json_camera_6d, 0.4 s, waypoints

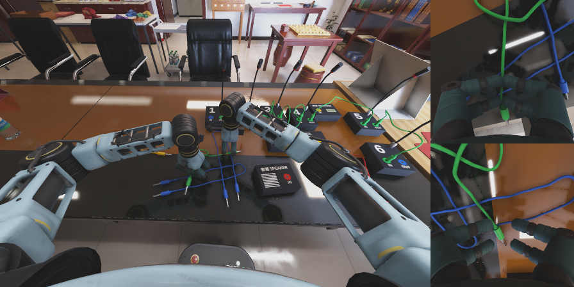R 57 19 632, 1 64 77, 8 -77 64, 24, tips 19 -20 109, 19 20 109, -19 20 109, -19 -20 109. L -80 108 545, 0 64 77, 93 29 -24, 0, tips 19 6 109, 19 -7 109, -19 -8 110, -19 8 110. Base. Head 4 50. Camera 528, 0 -64 -77
{"right": {"position": [0.057, 0.019, 0.632], "rotation": [-0.997, -0.058, 0.055, 0.080, -0.766, 0.638], "gripper": 0.024, "thumb": [0.019, -0.020, 0.109], "index": [0.019, 0.020, 0.109], "middle": [-0.019, 0.020, 0.109], "ring": [-0.019, -0.020, 0.109]}, "left": {"position": [-0.080, 0.108, 0.545], "rotation": [0.371, -0.714, 0.594, 0.929, 0.286, -0.236], "gripper": 0.000, "thumb": [0.019, 0.006, 0.109], "index": [0.019, -0.007, 0.109], "middle": [-0.019, -0.008, 0.110], "ring": [-0.019, 0.008, 0.110]}, "base": [0.000, 0.000, 0.000], "head": [0.070, 0.873]}

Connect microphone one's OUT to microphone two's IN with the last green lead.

{"right": {"position": [0.057, 0.019, 0.632], "rotation": [-0.997, -0.058, 0.056, 0.080, -0.766, 0.638], "gripper": 0.025, "thumb": [0.019, -0.021, 0.109], "index": [0.019, 0.020, 0.109], "middle": [-0.019, 0.020, 0.109], "ring": [-0.019, -0.020, 0.109]}, "left": {"position": [-0.102, 0.099, 0.551], "rotation": [0.438, -0.689, 0.577, 0.899, 0.339, -0.278], "gripper": 0.000, "thumb": [0.019, 0.003, 0.107], "index": [0.019, -0.001, 0.106], "middle": [-0.019, -0.001, 0.105], "ring": [-0.019, 0.001, 0.105]}, "base": [0.000, 0.000, 0.000], "head": [0.073, 0.873]}
